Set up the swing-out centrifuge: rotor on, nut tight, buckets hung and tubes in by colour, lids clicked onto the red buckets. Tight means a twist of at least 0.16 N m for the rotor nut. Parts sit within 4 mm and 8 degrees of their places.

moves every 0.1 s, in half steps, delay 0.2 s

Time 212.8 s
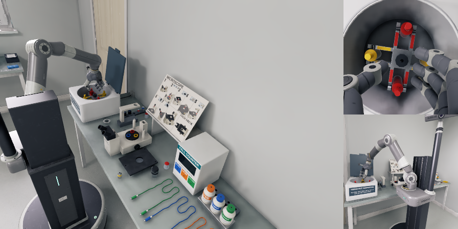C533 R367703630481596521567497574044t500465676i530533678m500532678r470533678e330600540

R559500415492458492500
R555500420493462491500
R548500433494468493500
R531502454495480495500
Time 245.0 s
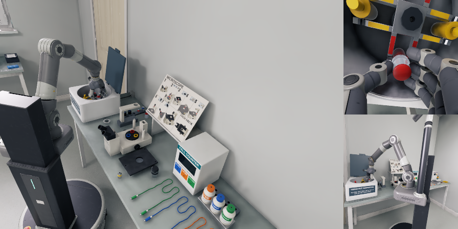C533 R377718620500599511568492573026t500475676i530518677m500524679r470518677e349595534

R500508500
hold
hold
hold
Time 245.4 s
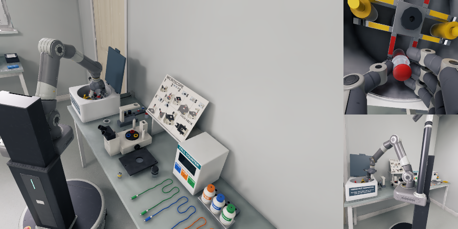C533 R377718620498599514568491573025t500476676i530518677m500524679r470518677e350595534

R500508500t500509497i500498500m500489497r500498499
R499510498t500514495i500495499m500486496r500495499
R498516499t500516494i500494498m500485495r500494498
R497522497m500484495
R497526497
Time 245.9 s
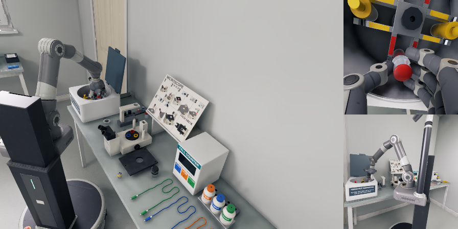C533 R377719620498599514568491573024t500478675i530514676m500526679r470514676e350595534

R497532497t500515495m500485497
R497538497t500515495m500484496
R496544495
R496550495t500509498i500502501m500484497r500501501
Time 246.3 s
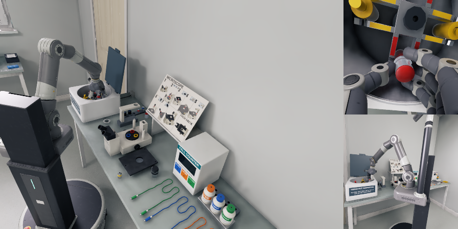C533 R376720619498599515568490573024t500481673i530513675m500529679r470513675e350595534

R497554497t500504500i500504501m500485498r500503501
R498554499t500499502i500505502m500485499r500505502
hold
R498542501t500500502
